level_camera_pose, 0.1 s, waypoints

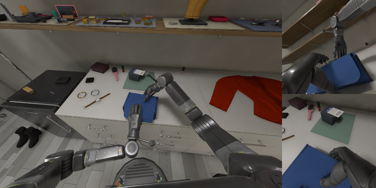R 29 532 454, -52 78 -34, 4 42 91, 80, tips 15 0 124, 21 95 125, 4 96 125, -12 95 121, -28 95 107. L -6 554 329, 15 58 80, 6 80 -60, 96, tips 14 14 122, 21 -105 124, 4 -106 125, -12 -107 121, -28 -105 102. Base. Head -5 46. Camera 1406, 0 74 68, 100 0 0
R507633363448578466504542591080t500500500i500500500m500500500r500500500l500500500 L498638332515558580506580440096t500500500i500500500m500500500r500500500l500500500 B500500500 E500500

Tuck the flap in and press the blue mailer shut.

R508632365448570451504560580077t500499500i500498501m500496500r500499500 L498633335515558580507580441091t502497501r500501500l500501500 B500500499 E495500
